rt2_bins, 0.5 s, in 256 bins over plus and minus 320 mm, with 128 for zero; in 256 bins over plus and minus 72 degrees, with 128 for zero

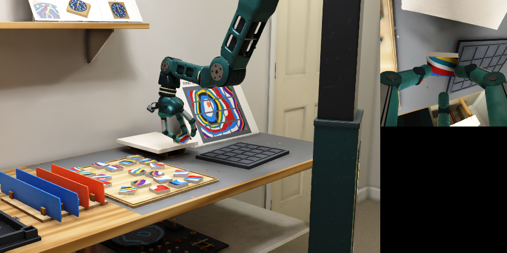R 425 -230 113, -31 -33 -89, -61 -65 46, 46, tips 0 -30 153, 24 14 152, -32 18 152. Base. Camera -217 1375 479, 35 -92 -19, -93 -36 0

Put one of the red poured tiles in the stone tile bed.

0 116 106 123 147 120 47 201 128 128 128 128 128 128 128 128 128 128 128 128
